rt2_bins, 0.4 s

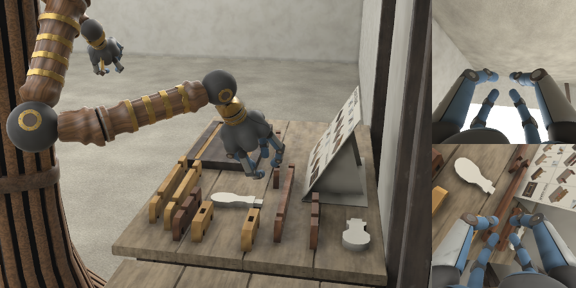R 458 -428 967, 54 23 -81, 65 -72 23, 41, tips 0 -30 179, 31 0 179, 0 30 179, -30 0 179. L 337 673 1036, 40 69 -61, -76 -13 -64, 41, tips 0 30 179, 30 0 178, 0 -30 179, -30 0 179. Base. Camera -210 -1655 1500, 38 87 -33, 92 -40 0

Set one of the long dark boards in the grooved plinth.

0 154 141 111 123 103 181 201 128 128 128 128 128 128 128 128 128 128 128 128 128 128 128 128 128 128 201 128 128 128 128 128 128 128 128 128 128 128 128 128 128 128
